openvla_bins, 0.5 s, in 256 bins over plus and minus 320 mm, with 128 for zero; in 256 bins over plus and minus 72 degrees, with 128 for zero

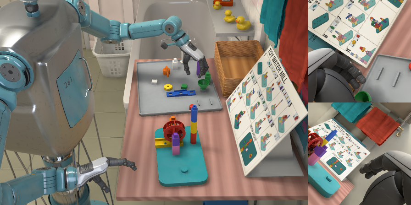R -107 229 1103, 67 47 58, 69 -69 -24, 96, tips 15 -12 123, 21 106 124, 4 106 125. L 170 -124 1538, 4 82 58, -90 -21 37, 35, tips 15 -22 124, 21 -72 126, 4 -72 125. Base. Camera 930, -4 -81 -59

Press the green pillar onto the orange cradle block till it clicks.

128 128 128 128 128 128 255 128 128 128 128 128 128 128 128 128 153 116 157 127 103 111 94 128 128 128 128 128 128 128 128 128 128 128 128
